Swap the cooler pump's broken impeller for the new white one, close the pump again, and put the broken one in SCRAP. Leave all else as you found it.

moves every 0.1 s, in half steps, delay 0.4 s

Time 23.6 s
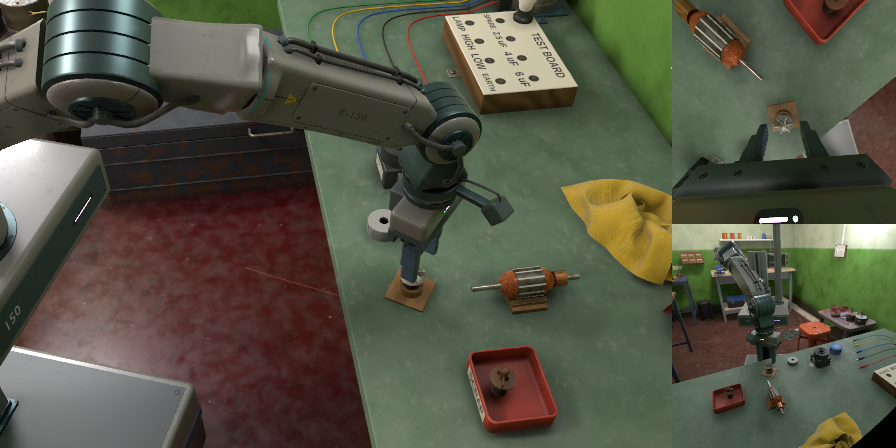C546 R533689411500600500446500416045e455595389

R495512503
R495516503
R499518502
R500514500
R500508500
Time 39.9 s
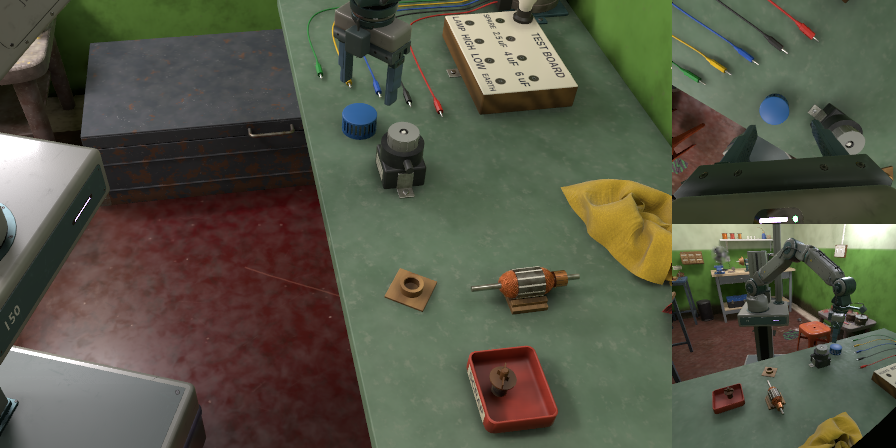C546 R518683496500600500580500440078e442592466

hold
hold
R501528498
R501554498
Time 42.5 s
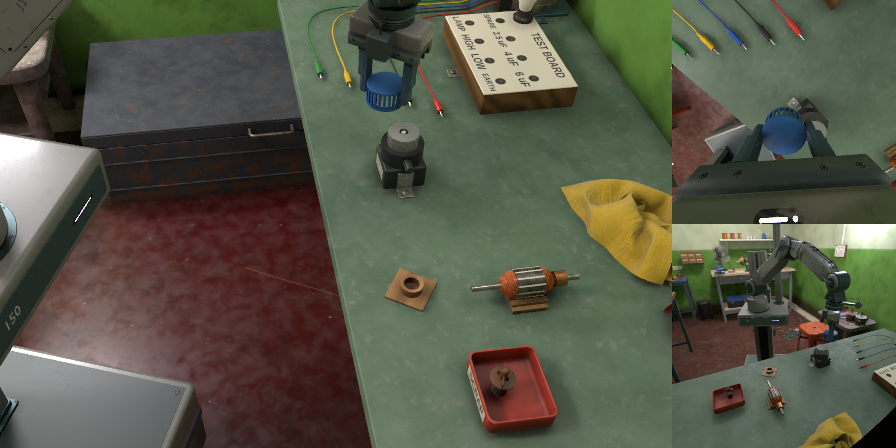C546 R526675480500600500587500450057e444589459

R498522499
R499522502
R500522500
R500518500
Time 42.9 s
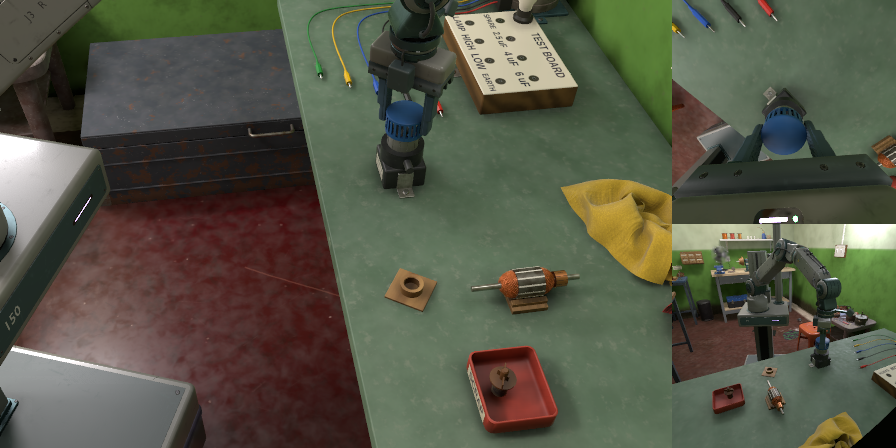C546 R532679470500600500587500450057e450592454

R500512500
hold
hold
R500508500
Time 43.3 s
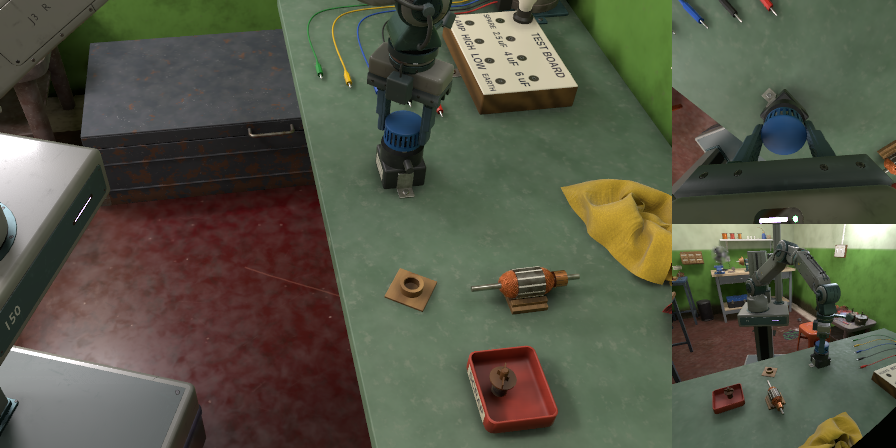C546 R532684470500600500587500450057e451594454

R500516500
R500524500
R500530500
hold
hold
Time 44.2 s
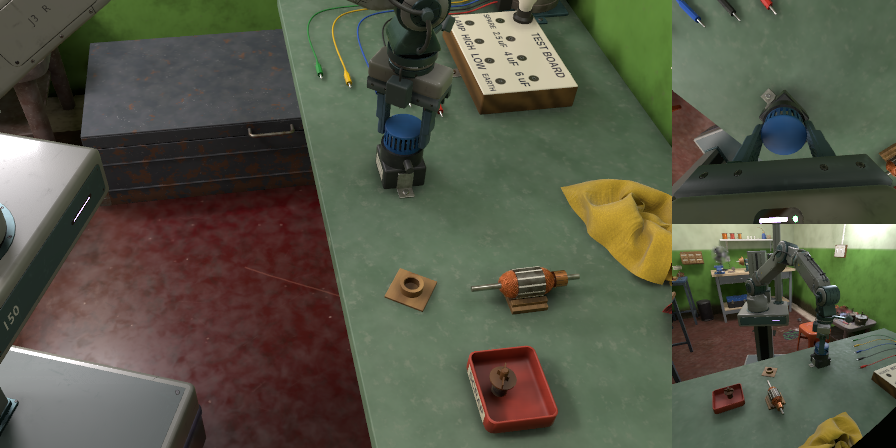C546 R532685470501600500587499450057e451595455

hold
hold
R498496499500500500533
hold
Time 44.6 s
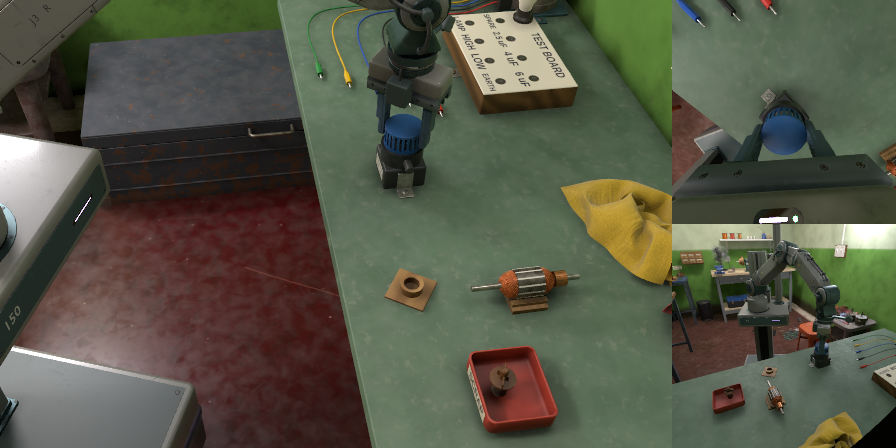C546 R532685470501600500587500450057e451594454

hold
R500498500
R500486500
R500462500
R494432498
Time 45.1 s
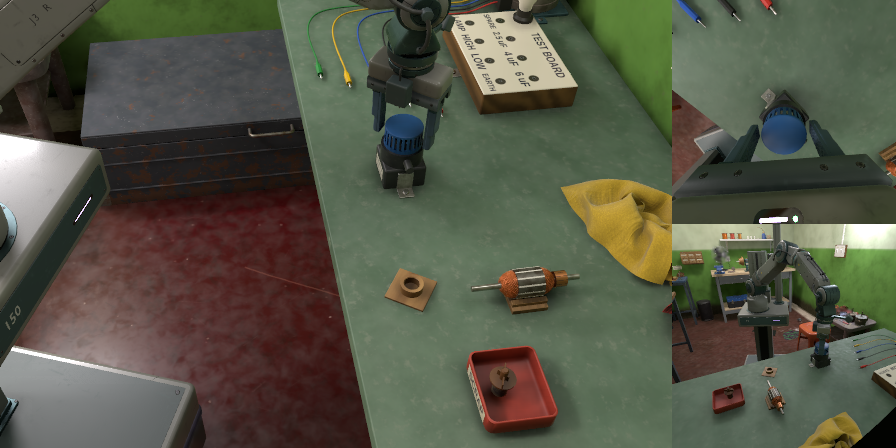C546 R532684470501600500587499450087e451594454

R484408494
R461402487
R436414476
R429434475499498502500
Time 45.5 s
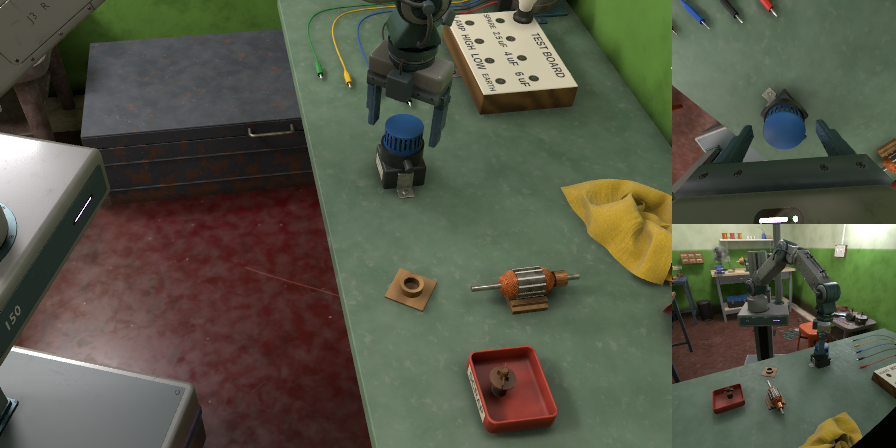C546 R532681470500600500587500450090e450592454

R442456479
R464478487
R484492494
hold
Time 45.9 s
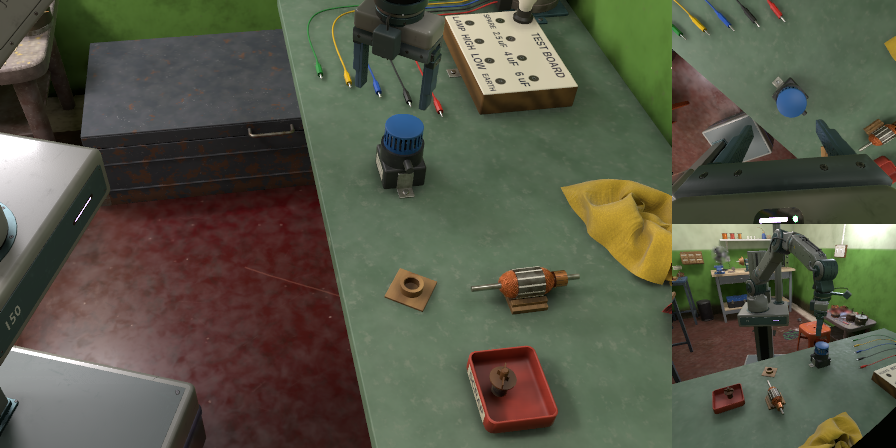C546 R524662467501600500587499450090e440580451

hold
hold
hold
hold
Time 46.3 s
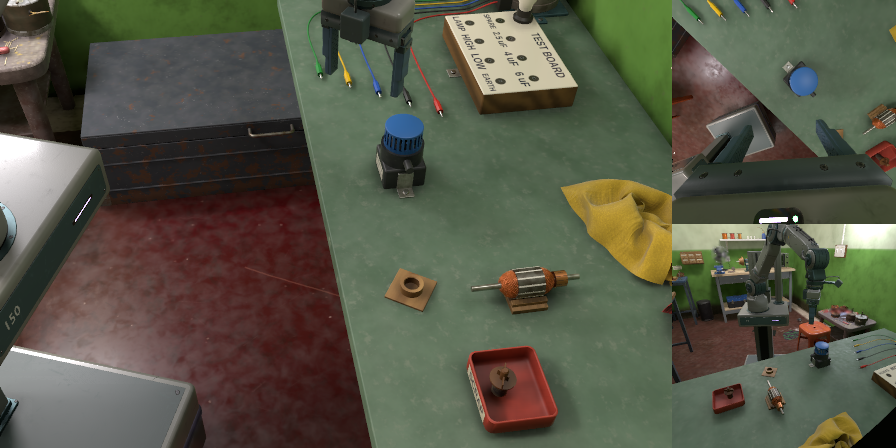C546 R515655464500600500587500451090e432572448

hold
hold
hold
hold
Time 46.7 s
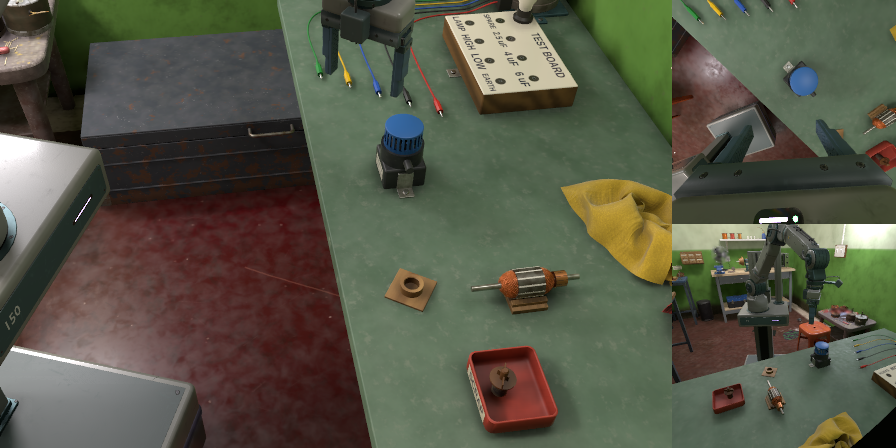C546 R515655464500600500587500451090e432572448

hold
R498500499
hold
hold
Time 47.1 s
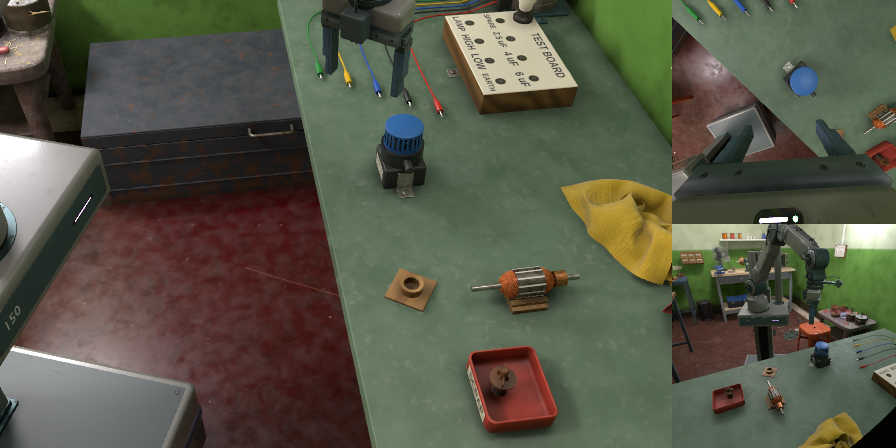C546 R515655464500600500587500451090e432572448

done
